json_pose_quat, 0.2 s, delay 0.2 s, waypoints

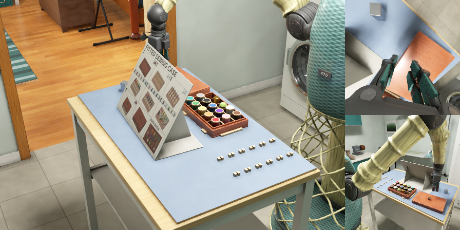R 557 -581 124, 0 0 -100, -97 -23 0, 35. Base. Camera 1631 1027 1032, -49 -70 -51, -81 59 -3
{"arm": {"position": [0.557, -0.581, 0.124], "rotation": [0.000, -0.784, 0.621, 0.003], "gripper": 0.035}, "base": [0.000, 0.000, 0.000]}

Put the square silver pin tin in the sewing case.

{"arm": {"position": [0.629, -0.640, 0.117], "rotation": [-0.003, -0.821, 0.571, -0.001]}}
